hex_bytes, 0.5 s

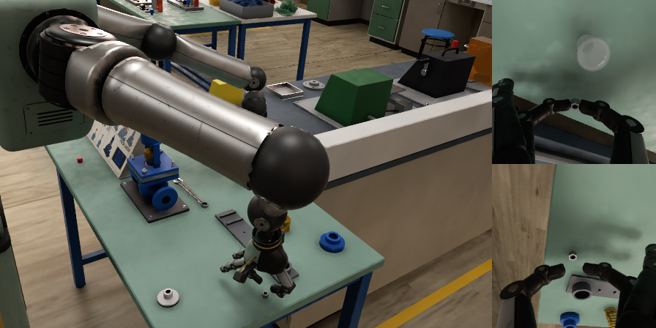R 100 750 752, 9 99 14, -80 -1 59, 23, tips 0 -21 129, 23 102 129, 0 20 131, -23 102 129. L 84 756 1281, 10 98 15, -88 1 47, 10, tips 0 16 128, 23 -92 137, 0 -12 130, -23 -92 137. Base. Camera 778, 4 50 86, 100 -7 0

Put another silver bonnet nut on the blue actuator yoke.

800800800800800800D098008008008008008008008008008008008007AF7FC637800800800FFF80080080080081A80E8008008008007E27EC800800800
